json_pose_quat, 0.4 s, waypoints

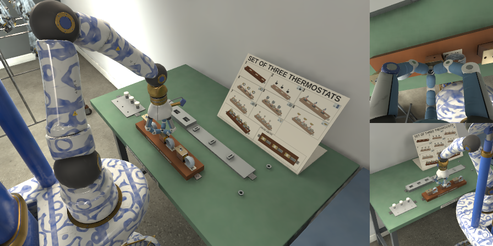R 359 183 915, 1 0 -100, -55 -83 -1, 12, tips 0 -15 132, 12 6 132, -13 6 132. Base. Camera 124 -490 1559, 34 68 -65, 89 -46 -2
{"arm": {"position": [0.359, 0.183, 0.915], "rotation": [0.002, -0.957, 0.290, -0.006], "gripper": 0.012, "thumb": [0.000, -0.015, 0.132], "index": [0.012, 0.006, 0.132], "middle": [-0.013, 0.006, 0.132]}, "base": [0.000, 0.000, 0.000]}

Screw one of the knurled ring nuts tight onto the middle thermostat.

{"arm": {"position": [0.359, 0.183, 0.914], "rotation": [0.002, -0.965, 0.264, -0.006], "gripper": 0.016, "thumb": [0.000, -0.018, 0.132], "index": [0.014, 0.007, 0.132], "middle": [-0.014, 0.008, 0.132]}}
